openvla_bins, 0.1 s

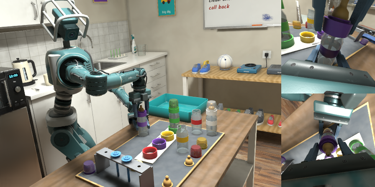R 4 102 1343, 7 96 29, 80 -23 56, 62. L 11 176 1359, 26 44 -86, -97 13 -22, 51. Base. Camera 1421, -8 -95 -29

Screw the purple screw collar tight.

128 123 126 126 127 126 158 128 128 128 128 128 128 107 128 128 128
